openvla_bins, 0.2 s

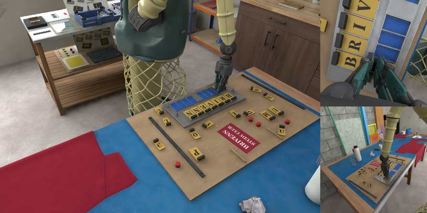R 335 -109 1370, -6 83 55, -54 -49 68, 11. Base. Camera 845, 0 -77 -64

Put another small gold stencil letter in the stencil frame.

128 131 131 128 128 128 1 128 128 128
